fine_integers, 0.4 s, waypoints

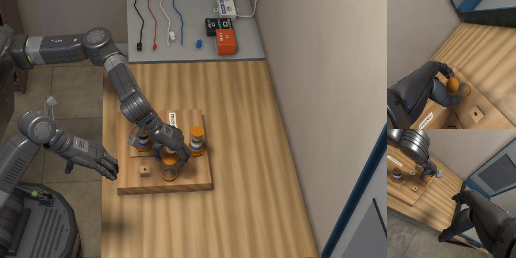R 461 -243 307, 0 0 -100, 99 17 0, 96, tips 15 -12 123, 21 106 124, 4 106 125, -13 107 122, -28 104 102. L 647 -54 133, 0 0 -100, -100 9 0, 56, tips 15 -12 124, 24 -82 126, 6 -82 125, -10 -40 66, -21 -39 60. Camera 747 -1055 1467, -2 65 -76, 99 10 5
46089,-24311,30714,-20205,-24045,-62,9600,1496,-1203,12307,2111,10564,12424,395,10632,12533,-1254,10667,12163,-2814,10435,10223,64673,-5360,13324,-21200,23159,56,5589,1507,-1151,12438,2405,-8245,12550,595,-8234,12521,-959,-4019,6558,-2097,-3908,5956

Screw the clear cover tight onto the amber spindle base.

46069,-24295,30727,-20205,-24052,-61,9600,1492,-1200,12307,2112,10562,12425,393,10631,12533,-1256,10666,12164,-2815,10434,10224,64673,-5359,12724,-21200,23132,-7,4111,1516,-1843,12439,2404,-7364,12552,593,-7358,12525,-961,-4016,6466,-2159,-3908,5972
